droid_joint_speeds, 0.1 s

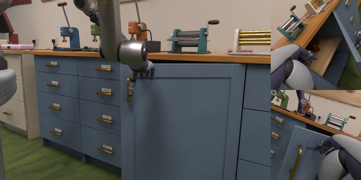R joints -6 61 110 -52 -43 15, 579 36 751, 9 52 -85, 66 61 44, 106, tips 16 -12 136, 28 115 137, 6 116 138, -18 116 134. L joints 5 24 107 118 -16 -133, 531 250 884, 3 0 -100, -100 -5 -3, 106, tips 17 12 136, 28 -115 137, 6 -116 138, -18 -116 134. Camera 269 -808 898, 33 93 -19, 94 -33 0

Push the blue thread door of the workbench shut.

[-0.40, 0.37, -0.52, 0.50, -0.01, -0.11, 0.00, 0.000, 0.000, 0.000, 0.000, 0.000, 0.000, 0.000, 0.000, 0.000, 0.000, 0.000, 0.000, 0.01, 0.00, 0.00, 0.01, 0.01, -0.02, 0.00, 0.000, 0.000, 0.000, 0.000, 0.000, 0.000, 0.000, 0.000, 0.000, 0.000, 0.000, 0.000]
